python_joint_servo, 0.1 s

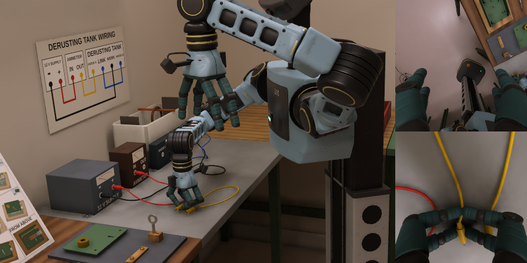R joints 47 45 -70 118 58 -93 -53, 375 -140 -9, 0 0 -100, -50 87 0, 0, tips 19 -6 108, 19 8 108, -19 12 108, -19 -12 108. L joints 169 64 -134 99 -56 115 -35, 362 361 408, 0 0 -100, 43 -90 0, 112, tips 19 66 131, 19 -66 131, -19 -66 131, -19 66 131. Torso joints 684. Base. Camera 506 1359 664, -12 -96 -27, -99 14 -7
right.servo_j([0.814, 0.784, -1.219, 2.055, 1.016, -1.617, -0.929])
right.gripper.move(0.000)
right.move_thumb(0.019, -0.006, 0.108)
right.move_index(0.019, 0.008, 0.108)
right.move_middle(-0.019, 0.012, 0.108)
right.move_ring(-0.019, -0.012, 0.108)
left.servo_j([2.950, 1.113, -2.342, 1.728, -0.980, 2.011, -0.607])
left.gripper.move(0.112)
left.move_thumb(0.019, 0.066, 0.131)
left.move_index(0.019, -0.066, 0.131)
left.move_middle(-0.019, -0.066, 0.131)
left.move_ring(-0.019, 0.066, 0.131)
torso.move(0.684)
base.move(0.000, 0.000, 0.000)

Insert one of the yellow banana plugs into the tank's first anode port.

right.servo_j([0.825, 0.786, -1.209, 2.068, 1.032, -1.634, -0.924])
right.move_thumb(0.019, -0.001, 0.106)
right.move_index(0.019, 0.001, 0.104)
right.move_middle(-0.019, 0.007, 0.106)
right.move_ring(-0.019, -0.006, 0.104)
